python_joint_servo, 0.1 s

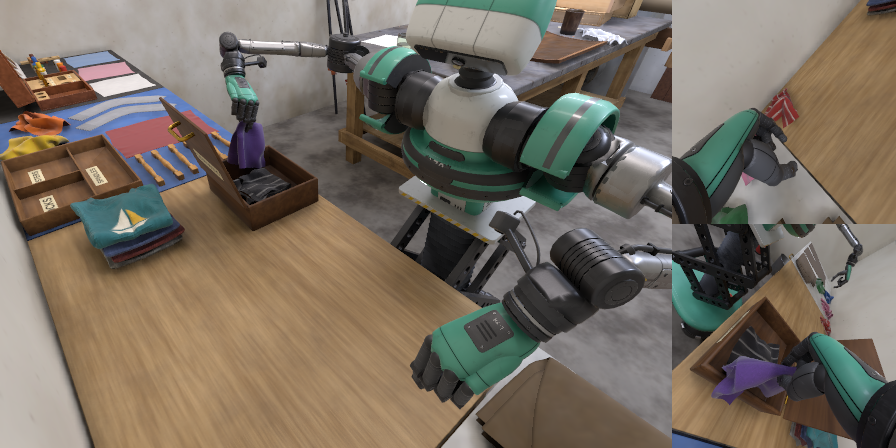R joints 95 116 -81 91 132 -97 -115, 277 -556 175, 29 0 -96, 1 100 1, 0, tips 12 42 122, 17 55 124, 6 45 63, -10 43 56, -22 42 51. L joints 68 84 -48 119 89 -62 14, 482 283 190, 1 -9 -100, -92 38 -5, 20, tips 15 -22 124, 15 -71 125, 6 -43 75, -10 -40 66, -22 -39 60. Torso joints 225. Base. Camera 749 384 641, -51 -59 -63, -75 66 0
right.servo_j([1.665, 2.025, -1.422, 1.586, 2.306, -1.689, -2.009])
right.gripper.move(0.000)
right.move_thumb(0.012, 0.042, 0.122)
right.move_index(0.017, 0.055, 0.124)
right.move_middle(0.006, 0.045, 0.063)
right.move_ring(-0.010, 0.043, 0.056)
right.move_little(-0.022, 0.042, 0.051)
left.servo_j([1.184, 1.472, -0.842, 2.079, 1.548, -1.075, 0.236])
left.gripper.move(0.020)
left.move_thumb(0.015, -0.022, 0.124)
left.move_index(0.015, -0.071, 0.125)
left.move_middle(0.006, -0.043, 0.075)
left.move_ring(-0.010, -0.040, 0.066)
left.move_little(-0.022, -0.039, 0.060)
torso.move(0.225)
base.move(0.000, 0.000, 0.000)

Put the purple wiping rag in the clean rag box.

right.servo_j([1.655, 2.044, -1.448, 1.632, 2.284, -1.645, -2.015])
right.move_thumb(0.021, 0.078, 0.099)
right.move_index(0.025, 0.018, 0.099)
right.move_little(-0.022, 0.042, 0.050)
left.move_thumb(0.015, -0.021, 0.125)
left.move_middle(0.006, -0.044, 0.074)
left.move_ring(-0.010, -0.040, 0.065)
left.move_little(-0.021, -0.039, 0.059)
